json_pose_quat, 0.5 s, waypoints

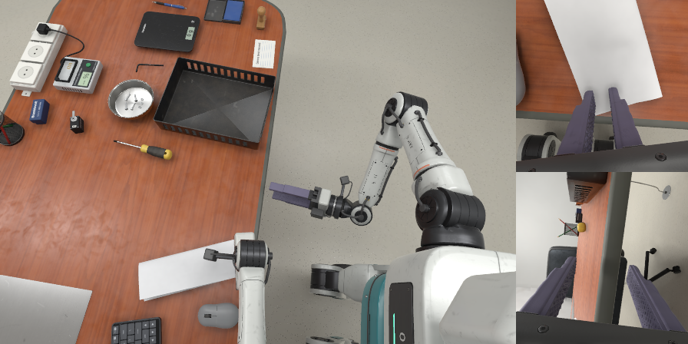R 376 -347 747, 97 -17 -17, -17 3 -99, 70. L 450 -113 755, 14 3 -99, 21 -98 0, 20. Camera 396 -53 1683, 4 -35 -94, -99 -14 1
{"right": {"position": [0.376, -0.347, 0.747], "rotation": [0.413, -0.493, 0.585, -0.493], "gripper": 0.070}, "left": {"position": [0.450, -0.113, 0.755], "rotation": [0.008, -0.992, -0.103, -0.071], "gripper": 0.020}}

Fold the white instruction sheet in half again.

{"right": {"position": [0.377, -0.348, 0.747]}, "left": {"position": [0.465, -0.112, 0.751], "rotation": [-0.005, -0.996, 0.061, -0.069]}}
